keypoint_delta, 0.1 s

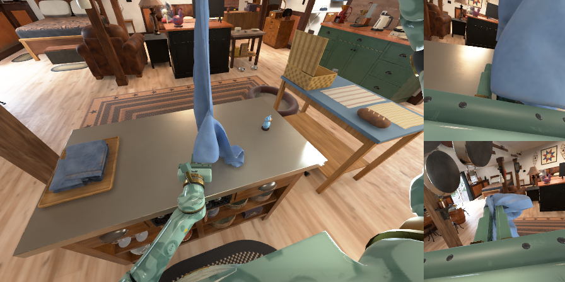R 3 -107 416, -61 -9 78, 79 1 62, 7. L -57 459 385, 1 3 100, 100 -1 -1, 8. Base. Head -17 46. Camera 1497, 0 72 70, 100 0 0

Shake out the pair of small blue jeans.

R500500500497499496504499502 L500500500496500500505500500 B500500500
